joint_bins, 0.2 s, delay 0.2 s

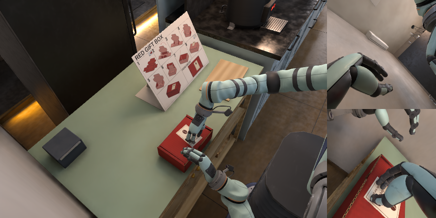R joints 59 15 -44 89 85 -88 7, 459 89 77, 0 0 -100, 13 99 0, 22, tips 12 22 105, 18 57 105, 3 56 105. L joints -3 33 -33 125 -86 -57 126, 431 204 161, 99 3 -17, -16 -5 -99, 16, tips 12 -25 105, 18 -53 105, 4 -54 105. Torso joints 221. Base. Camera 233 505 853, 42 -46 -78, -80 -60 -7

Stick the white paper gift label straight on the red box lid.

131 129 129 130 131 125 132 95 128 123 129 128 133 128 128 134 128 128 128 128 128 128 128 128 71 128 132 127 128 123 128 127 124 128 128 128 128 128
